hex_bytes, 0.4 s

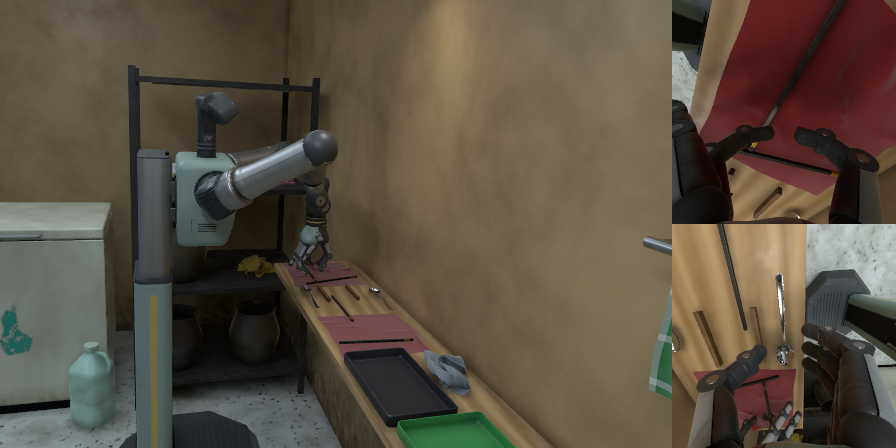R -43 578 1813, -1 100 0, -95 -1 -31, 40, tips 0 -29 145, 23 28 147, 0 28 147, -23 28 147. L -40 653 2077, -4 100 -5, 73 6 68, 20, tips 0 20 129, 23 -103 129, 0 -18 130, -23 -103 129. Base. Camera 691, 1 23 97, 100 -6 0

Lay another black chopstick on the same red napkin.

800800800800800800AE880080080080080080080080080080080080072C8157E87DD7A2493D7C800800800800800800800800800800800800800800800
